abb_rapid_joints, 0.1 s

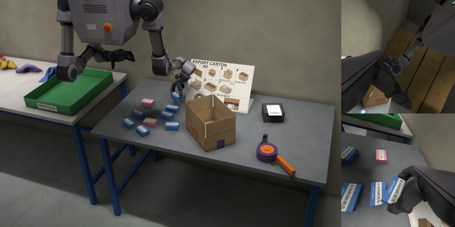R joints 7 0 69 30 -69 -57, 396 -189 875, -26 -1 -96, 60 78 -17, 71, tips 15 6 124, 25 92 126, 5 91 125, -12 43 56, -28 40 51. L joints -31 0 131 99 -105 -15, 112 15 1224, -75 -64 -18, -53 74 -42, 96, tips 15 12 123, 26 -104 125, 5 -107 125, -16 -107 121, -40 -102 103. Torso joints 728. Base. Camera -1524 -926 2043, 78 32 -54, 34 -94 -7
T_ROB_R: MoveAbsJ [6.9,0.1,69.1,29.8,-69.1,-57.0], vmax, fine, tool0;
T_ROB_R: g_MoveTo 70.5;
T_ROB_R: Set_thumb [15.5,5.9,124.4];
T_ROB_R: Set_index [24.6,91.5,125.5];
T_ROB_R: Set_middle [5.0,91.4,125.3];
T_ROB_R: Set_ring [-11.8,43.1,55.7];
T_ROB_R: Set_little [-27.8,40.2,50.6];
T_ROB_L: MoveAbsJ [-31.2,0.1,131.1,99.2,-104.8,-14.9], vmax, fine, tool0;
T_ROB_L: g_MoveTo 96.0;
T_ROB_L: Set_thumb [15.1,12.1,123.1];
T_ROB_L: Set_index [25.8,-104.4,124.8];
T_ROB_L: Set_middle [5.0,-106.5,125.0];
T_ROB_L: Set_ring [-16.1,-106.5,121.3];
T_ROB_L: Set_little [-39.7,-101.9,103.1];
Set_torso [728.2];
Set_base [0.0,0.0,0.0];

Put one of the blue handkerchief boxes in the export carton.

T_ROB_R: MoveAbsJ [5.8,0.8,71.0,30.7,-70.0,-57.9], vmax, fine, tool0;
T_ROB_R: g_MoveTo 55.8;
T_ROB_R: Set_thumb [17.5,30.9,121.4];
T_ROB_R: Set_index [23.6,78.5,125.5];
T_ROB_R: Set_middle [5.0,76.4,123.3];
T_ROB_R: Set_ring [-11.6,43.2,55.7];
T_ROB_R: Set_little [-27.5,39.9,50.7];
T_ROB_L: MoveAbsJ [-31.2,-0.1,131.1,99.1,-104.9,-14.9], vmax, fine, tool0;
T_ROB_L: Set_thumb [15.2,12.1,123.2];
T_ROB_L: Set_index [26.2,-106.1,124.1];
T_ROB_L: Set_middle [5.0,-106.3,125.0];
T_ROB_L: Set_ring [-16.2,-105.9,122.0];
T_ROB_L: Set_little [-39.3,-102.3,103.6];
